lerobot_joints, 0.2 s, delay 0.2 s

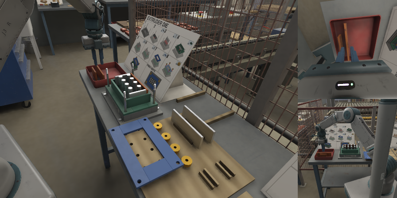R joints -16 43 18 77 -14 62 148, 599 278 82, 0 0 -100, 93 -37 0, 18. Torso joints 503. Base. Camera 143 -404 427, 64 51 -57, 64 -76 3
{"j1.pos": -16.4, "j2.pos": 43.2, "j3.pos": 17.9, "j4.pos": 77.0, "j5.pos": -13.6, "j6.pos": 62.1, "j7.pos": 147.9, "grip.pos": 16, "t1.pos": 503.2, "forward.pos": 0.0, "left.pos": 0.0, "turn_left.pos": 0.0}

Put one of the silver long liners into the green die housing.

{"j1.pos": -9.6, "j2.pos": 33.7, "j3.pos": 17.8, "j4.pos": 81.6, "j5.pos": -10.5, "j6.pos": 66.5, "j7.pos": 140.5, "grip.pos": 20, "t1.pos": 503.1, "forward.pos": 0.2, "left.pos": 0.0, "turn_left.pos": 0.0}
